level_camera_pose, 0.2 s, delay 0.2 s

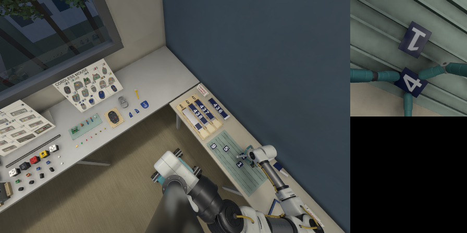R 526 1159 105, -8 100 -1, -57 -4 82, 36, tips 0 -23 167, 22 12 167, -22 12 167. Base. Camera 1146, 0 93 36, 100 1 0
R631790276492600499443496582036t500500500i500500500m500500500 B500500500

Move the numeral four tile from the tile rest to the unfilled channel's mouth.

R632785276492600499443496582020t500501499i495498498m505498498
